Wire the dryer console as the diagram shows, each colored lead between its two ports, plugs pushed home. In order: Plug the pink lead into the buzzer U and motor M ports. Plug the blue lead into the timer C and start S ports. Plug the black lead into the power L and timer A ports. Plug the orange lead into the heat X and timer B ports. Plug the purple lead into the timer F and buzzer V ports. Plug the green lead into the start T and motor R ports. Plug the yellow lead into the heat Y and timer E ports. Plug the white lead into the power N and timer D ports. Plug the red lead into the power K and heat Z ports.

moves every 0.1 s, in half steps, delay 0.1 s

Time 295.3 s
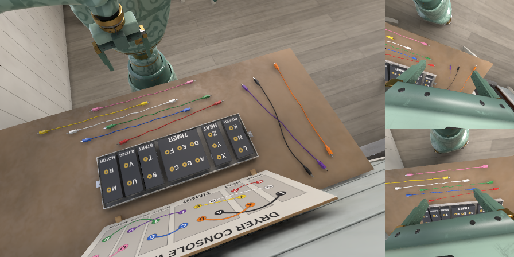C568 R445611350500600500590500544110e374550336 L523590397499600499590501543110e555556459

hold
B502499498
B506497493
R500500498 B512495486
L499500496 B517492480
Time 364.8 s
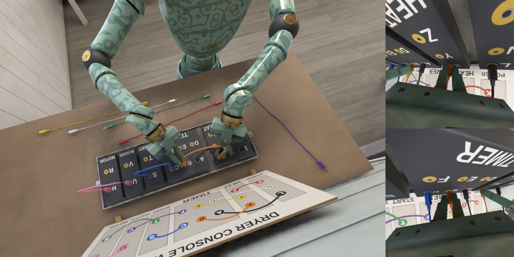C568 R486659280560559445567500574012e406628366 L516659286478570431596501471013e569612382

R500514500
R500522500 L500514500504500499500
R502532500505498503500 L500506500
R500528500 L500504500
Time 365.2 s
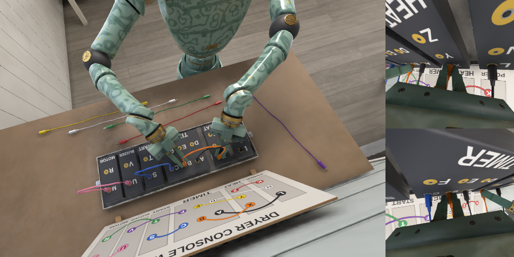C568 R486660280561558446567500575012e406629366 L516659286479570432596501471013e569612382

R500524500505500505500
hold
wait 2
R500510502 L500500500
R500498502503500504500 L500496500
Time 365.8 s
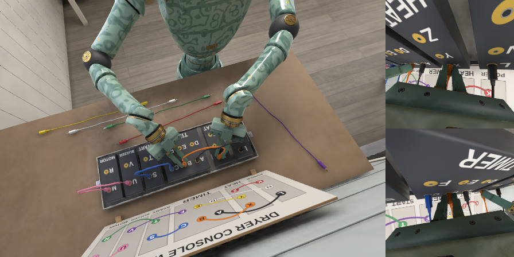C568 R486660280560559446567500574012e406629366 L516659286479570432596501471013e569612382

R500496502
hold
hold
hold
hold
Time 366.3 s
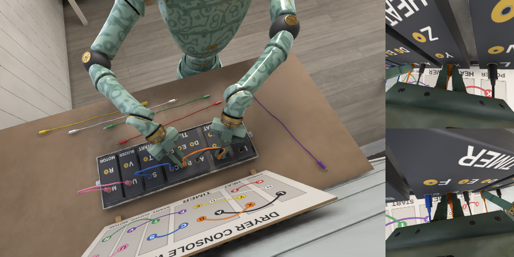C568 R486660280560560447567500574012e406628365 L516659286479571433596502471013e569611382

R500496502500500500512 L500496502498500500512
hold
hold
hold
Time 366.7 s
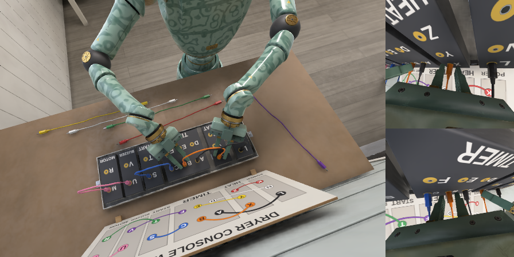C568 R486660280560560447567500574024e406628365 L516659286479571432596501471025e569611382

hold
hold
hold
R490478510 L504476511
R478454521502498502500 L510452527502500500500
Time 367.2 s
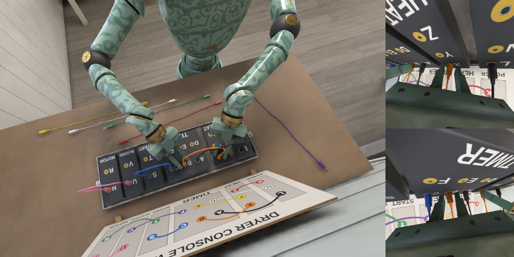C568 R486660281560560447567500574024e405627366 L516659286479571433596502471025e571611382

R463430536517494511500 L517432550511504496500
R453422551529490520500 L525426570521508494500e564440503
R468432562538488525500 L541432585527512490500
R494446571542486526500 L557444594530512489500
